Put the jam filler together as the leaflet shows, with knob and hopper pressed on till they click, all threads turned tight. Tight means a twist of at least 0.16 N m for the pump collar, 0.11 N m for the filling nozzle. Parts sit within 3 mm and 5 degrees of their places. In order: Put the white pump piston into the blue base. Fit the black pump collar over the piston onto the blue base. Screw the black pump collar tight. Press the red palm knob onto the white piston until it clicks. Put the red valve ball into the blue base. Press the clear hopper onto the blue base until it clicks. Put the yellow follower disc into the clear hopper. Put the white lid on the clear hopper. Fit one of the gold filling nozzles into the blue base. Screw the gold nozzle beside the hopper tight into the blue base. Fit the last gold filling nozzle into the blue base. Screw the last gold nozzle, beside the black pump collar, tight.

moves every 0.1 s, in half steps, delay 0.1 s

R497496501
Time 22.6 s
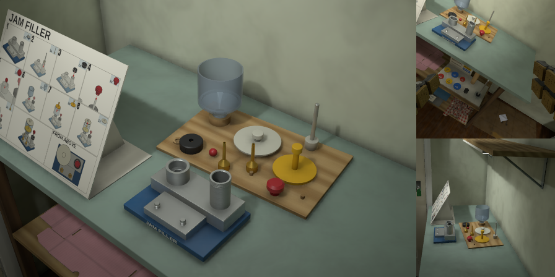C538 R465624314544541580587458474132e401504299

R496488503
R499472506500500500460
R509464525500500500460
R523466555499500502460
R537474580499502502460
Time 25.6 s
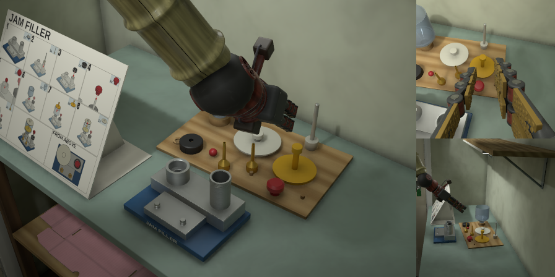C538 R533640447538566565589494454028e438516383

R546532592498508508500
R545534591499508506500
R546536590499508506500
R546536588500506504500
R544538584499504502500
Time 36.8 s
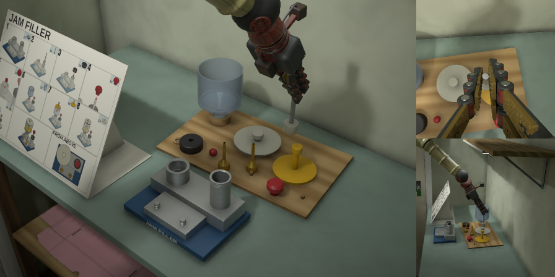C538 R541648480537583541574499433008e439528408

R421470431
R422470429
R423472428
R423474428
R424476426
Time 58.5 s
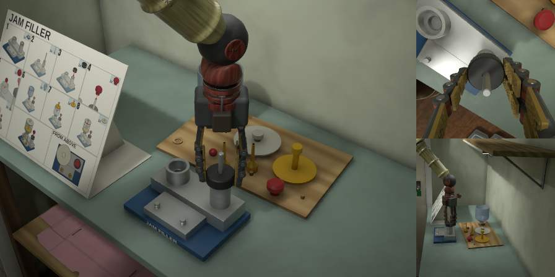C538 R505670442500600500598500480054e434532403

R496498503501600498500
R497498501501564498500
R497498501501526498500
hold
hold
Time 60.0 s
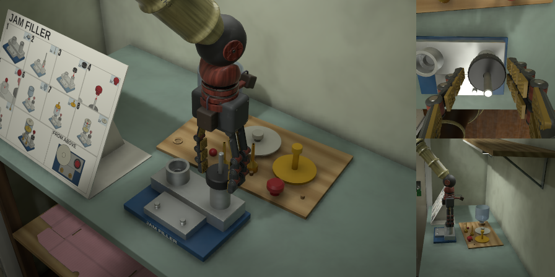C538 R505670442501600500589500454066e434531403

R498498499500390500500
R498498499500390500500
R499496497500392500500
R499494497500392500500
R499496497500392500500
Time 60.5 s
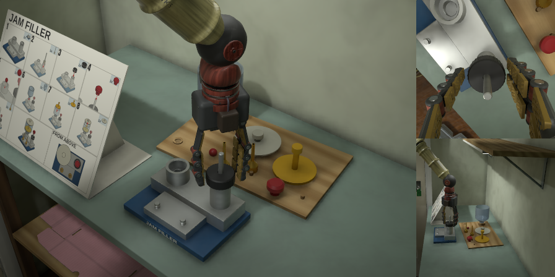C538 R505670442500600500591499543066e434531403

R499496497500392500500
R499498497500392500500
R498496499500392500500
R496496498500392500500
R498496499500392500500
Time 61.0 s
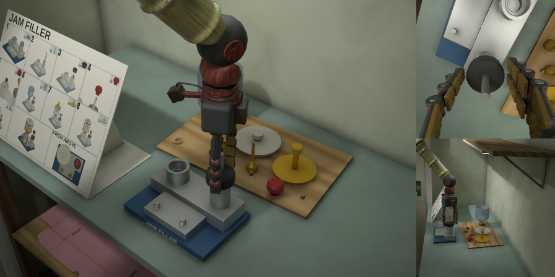C538 R505670442500600500502500600066e434531403

R499496497498392499500
R499496497498392499500
R499496497500392500500
R499498497500392500500
R497498496500392500500
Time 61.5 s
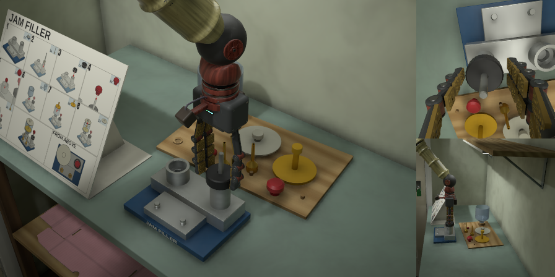C538 R505670442501600500417501555066e434531403

R496496498500392500500
R498496499500392500500
R498496499500390500500
R498498499500390500500
R499496497500392500500
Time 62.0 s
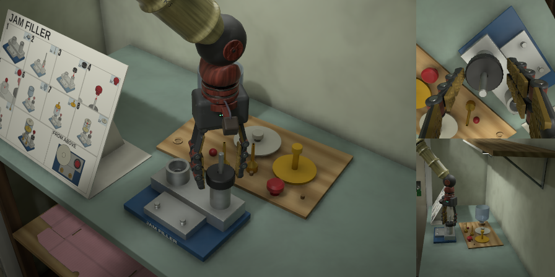C538 R505670442501600500409501458066e434531403

R499496497500392500500
R499496497500392500500
R498498499500392500500
R498496499500392500500
R498496499500400500485
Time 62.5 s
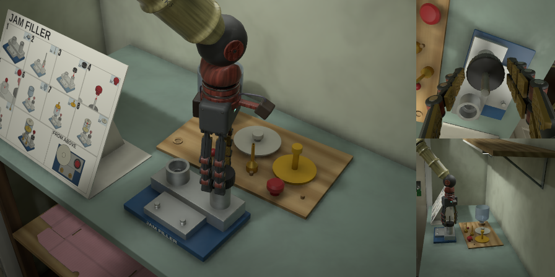C538 R505670442500600500487500401066e434531404

R497496496500436500500
hold
hold
R498496499
hold
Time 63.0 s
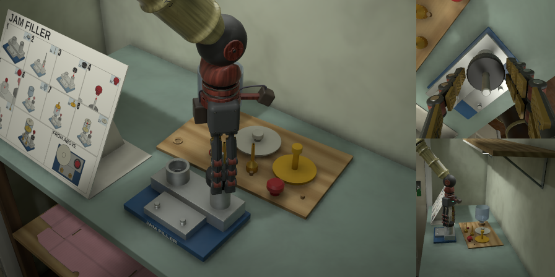C538 R505670442500600500515500401057e434531403

hold
hold
R498498499500506500500
R498498499500544500495
R498498499501584498500
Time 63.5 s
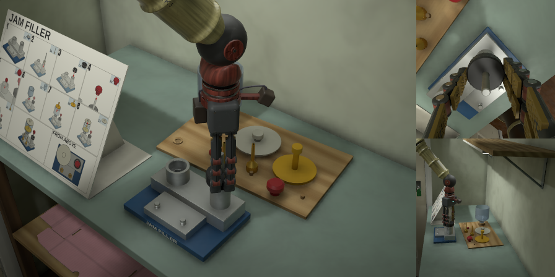C538 R505670442500600500502500400055e434531404

R498498499501604498500
R498496499500608500500
R499496497502608501500
R497496496502608501500
R497496496500608500500
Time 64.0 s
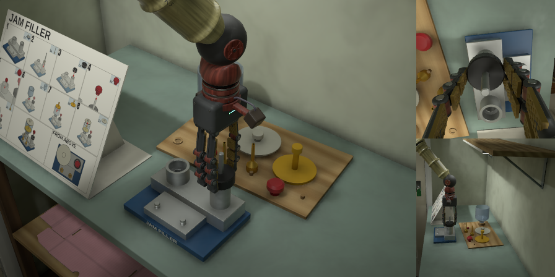C538 R505670442500600500417500444055e434531404

R497496496501608498500
R496496495501608498500
R496496495501608498500
R496496495501608498500
R494496495501608498500
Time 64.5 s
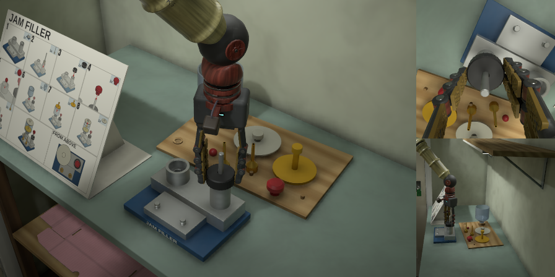C538 R506670442500600500405500530055e434531404

R493496496500608500500
R493496496500608500500
R493496496500608500500
R492496498499608502500
R492496498499608502500
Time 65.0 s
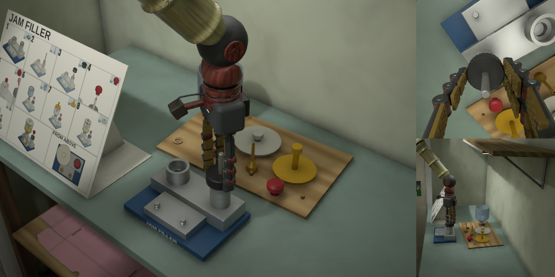C538 R506670442501600500484500599055e434531403

R492496498500608500500
R491496500500608500500
R491494500502608501500
R493494501502608501500
R493494501502608501500
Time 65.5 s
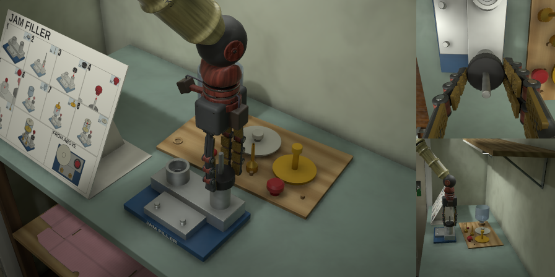C538 R506670442501600500568499574054e434531403

R493494501502608501500
R495494502502608501500
R495494502502606501500
R495494502503606499500
R495494502501608498500
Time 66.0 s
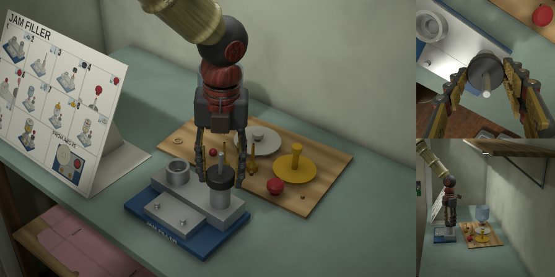C538 R505670441500600500596500473054e434531403

R496494503500602500500
R496494503500564500500
hold
hold
R497494501501500498500
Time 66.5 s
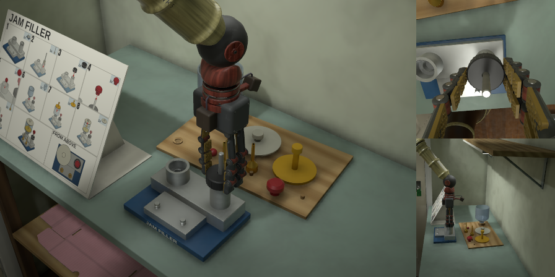C538 R505671442500600500573500431054e434531404

hold
hold
R497494501500498500511
hold
hold
hold
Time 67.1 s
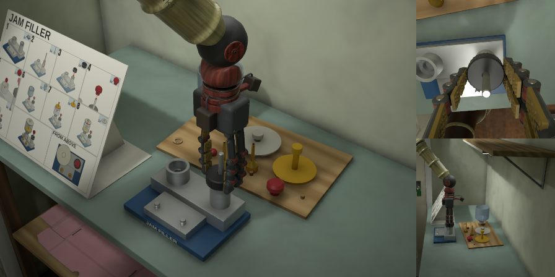C538 R505670442500600500573500431058e434531404

hold
hold
R499496497500494500500
R499496497500456500500
R498496499500414500500
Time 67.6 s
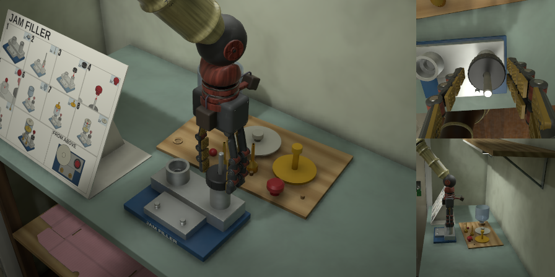C538 R505670442500600500581500442066e434531404

R498496499500396500500
R498498499500392500500
R499498497500392500500
R497496496500392500500
R499496497500392500500
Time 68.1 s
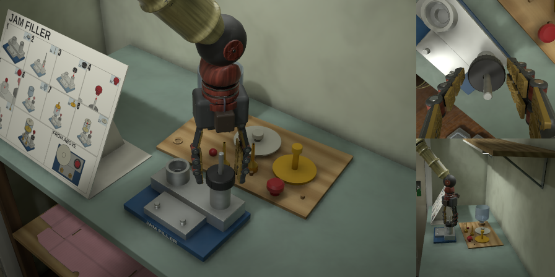C538 R505670442501600500593499536066e434531404

R499496497500392500500
R498496499500392500500
R498496499500392500500
R499496497500392500500
R499496497500394500500
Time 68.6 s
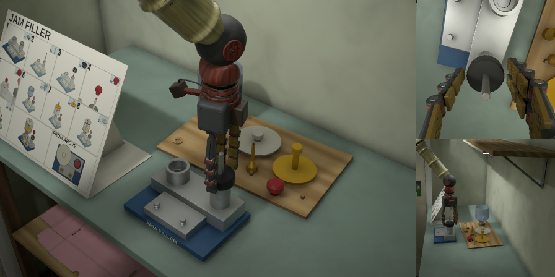C538 R505670442501600500519500598066e434531404

R499496497500394500500
R498496499500392500500
R498498499500392500500
R498498499498392499500
R497496496498392499500
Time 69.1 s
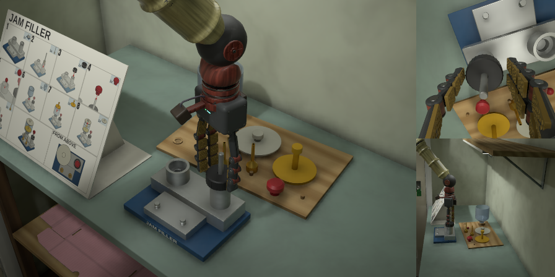C538 R505670442501600500428500569066e434531404

R497496496500392500500
R499496497500392500500
R499498497500392500500
R498496499500392500500
R498496499500392500500
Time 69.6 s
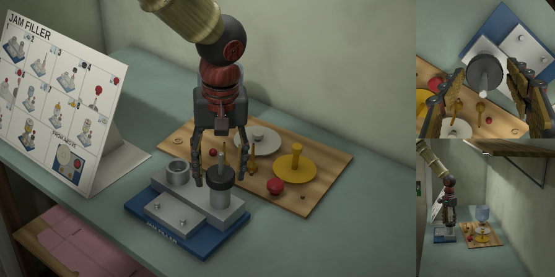C538 R505670442501600500403501476066e434531404

R498496499500392500500
R498498499500394500500
R499498497500394500500
R499496497500392500500
R497498496500392500500
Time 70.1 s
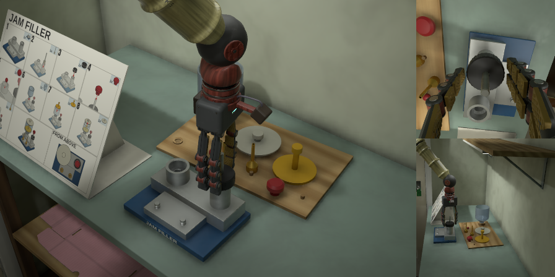C538 R505670442500600500468500405066e434531404

R496500498500400500485
R496500498500436500500
hold
hold
hold
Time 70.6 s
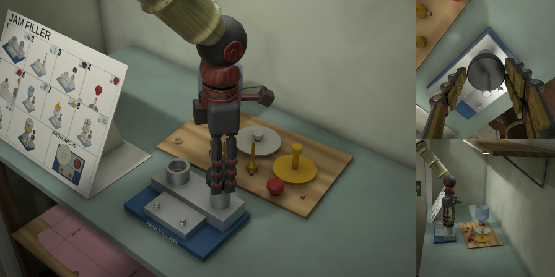C538 R505671442500600500516500401054e434531404

hold
R498496499500506500500
R498496499500544500500
R498496499501586498500
R498496499501604498500
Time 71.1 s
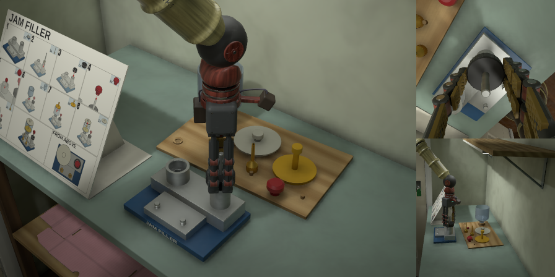C538 R505671442501600500483500401054e434531404

R498496499500606500500
R499496497502608501500
R499496497502608501500
R497496496500608500500
R497496496500608500500
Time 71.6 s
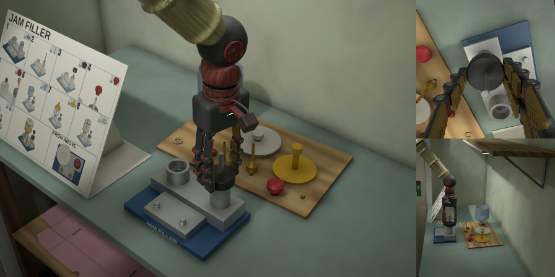C538 R505671442500600500408500460054e434531404

R496496495500608500500
R496496495501608498500
R496496495501608498500
R494496495500608500500
R493496496500608500500
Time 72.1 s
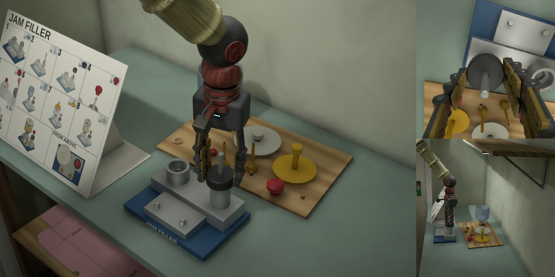C538 R506671442501600500417500556054e434531404

R493494496500608500500
R493494496500608500500
R493494496500608500500
R492494498502608501500
R492494498501608503500
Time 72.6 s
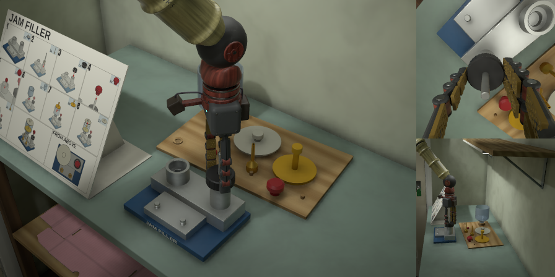C538 R506671442502600500503500600054e434530404

R494494499501608503500
R494494499502608501500
R494494499502608501500
R494494499502608501500
R494494499502608501500
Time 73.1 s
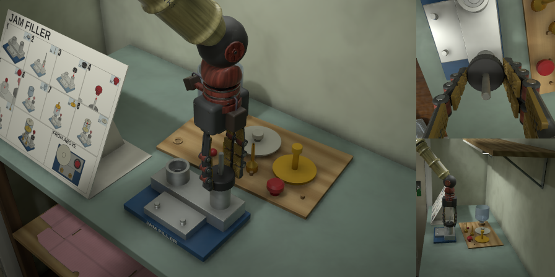C538 R506671442500600500586500551054e434531404

R494494499501608498500
R496494500501608498500
R496494500501608498500
R496494500501608498500
R496494500501600498500
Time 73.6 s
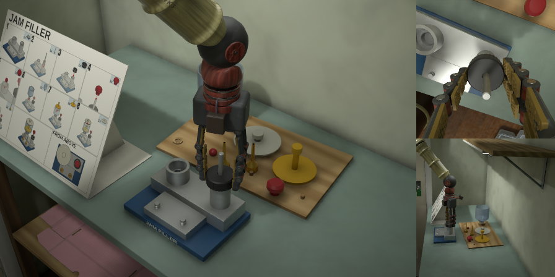C538 R506671442500600500589500455054e435531404

R496494500501562498500
R496494500500522500500
R496494500500504500500
Re493524501
hold
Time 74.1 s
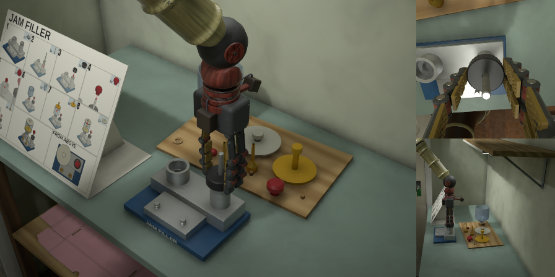C538 R506671442500600500573500431054e435531404

hold
R496494500500498500512
hold
hold
hold
hold
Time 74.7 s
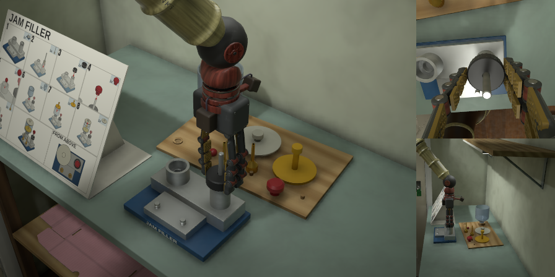C538 R505671442500600500573500432062e434532403

hold
R501496498500494500500
R499496497500456500500
R496496498500416500500
R496496498500398500500
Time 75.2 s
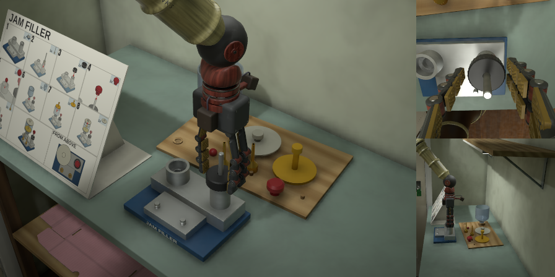C538 R505671442500600500586500450066e434532403

R498496499500394500500
R499496497500394500500
R499496497500394500500
R499496497500394500500
R499496497500394500500
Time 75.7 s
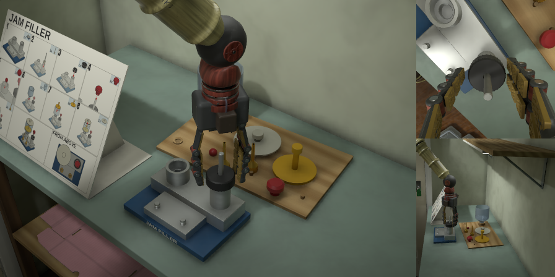C538 R505671442501600500590499544066e434531403

R499498497500394500500
R498496499500392500500
R498496499500392500500
R498496499500394500500
R497500496500394500500
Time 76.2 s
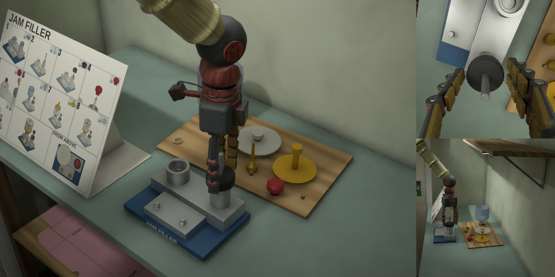C538 R505671442501600500512500599066e434531404

R497500496500402500485
R499498497500438500500
hold
hold
R496498498500500500500
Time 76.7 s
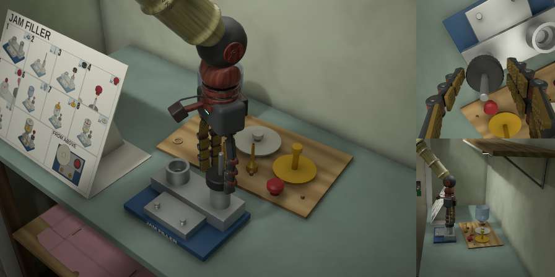C538 R505671442500600500456500590062e434532404

hold
hold
hold
R496498500500506500500
R496498500500540500500
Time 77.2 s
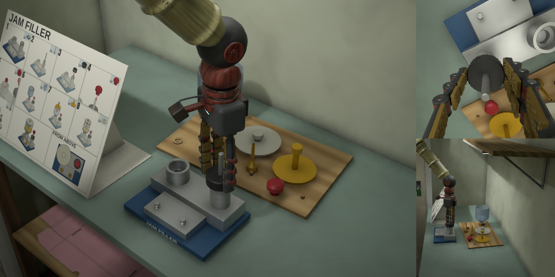C538 R505671442501600500456500590054e434532403

R496498500500578500500
R496498500500596500500
R496498500500600500500
R496498500500600500500
R496498500500600500500
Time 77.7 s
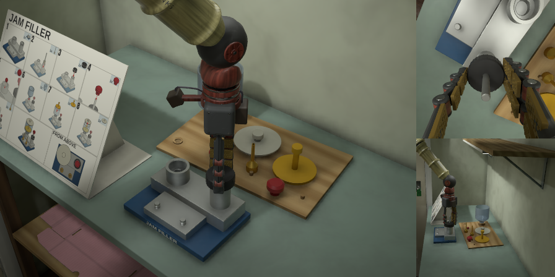C538 R505671442500600500528500596054e434532404

R496498498501600498500
R496498498501600498500
R496498498500598500500
R496496498502598501500
R496496498501600498500
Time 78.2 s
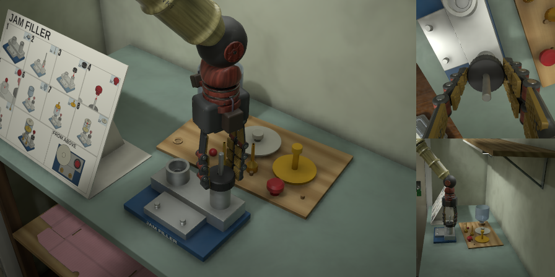C538 R505671442500600500590500545054e434532404

R496496498501600498500
R496496498501600498500
R495496497500594500500
R494496495500562500506
R493496496500528500500
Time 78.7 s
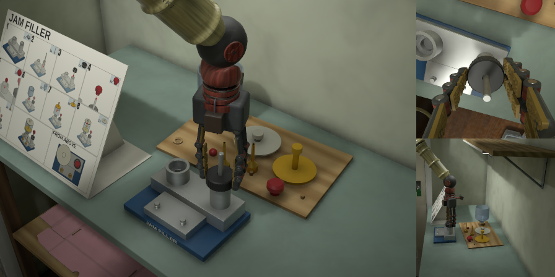C538 R506671442501600500589499455055e434531404

hold
hold
Re503526499
hold
hold
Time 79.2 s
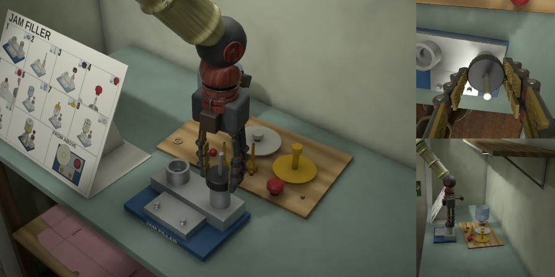C538 R506671442501600500587499450054e433532403

hold
R496498498500516500500
R496498498500528500500
R495498497500522500500
hold
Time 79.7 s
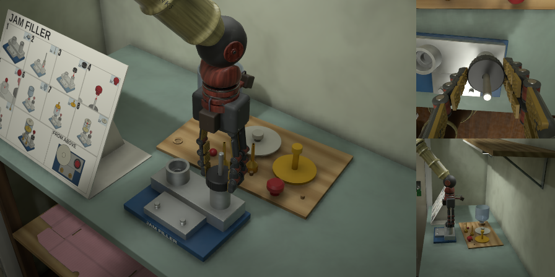C538 R506671442501600500581499441054e433532403

hold
R493498496499504502512
hold
hold
hold
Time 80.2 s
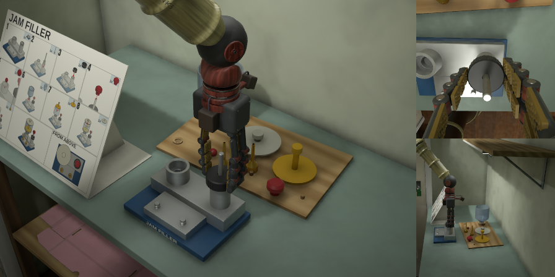C538 R506671442501600500580499440057e434532404

R497496496
hold
R501496498
R499482497
R498462499
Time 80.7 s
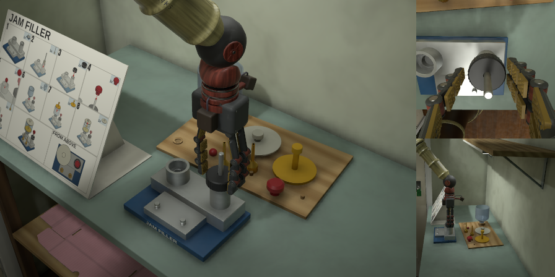C538 R505671442500600500579499439066e433532403

R498434499
R499416497
R503408499503498499500
R508420502507496499489
R524460506515488497500
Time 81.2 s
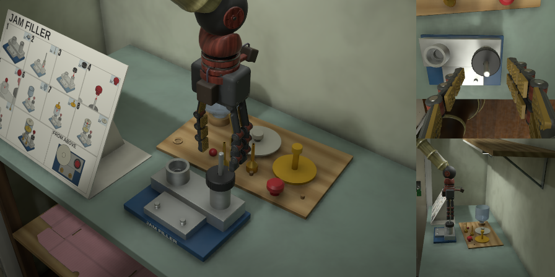C538 R505654442501600501579499439066e429522401

R542504511524482492500
R550538513528480490500
R553550512531482489500
R549560510532482487500
R549564510531480485500
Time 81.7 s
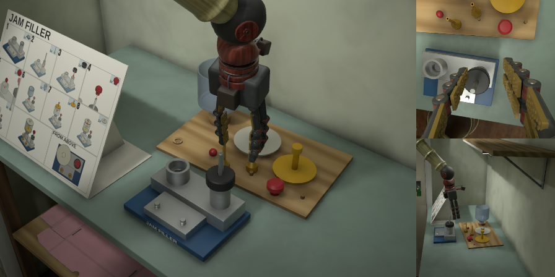C538 R516656445506598521588505452055e433525396

R548572512530480482500
R549576514530482482500
R543578516525486484500
R537574520521490486500
R524556519515494490500
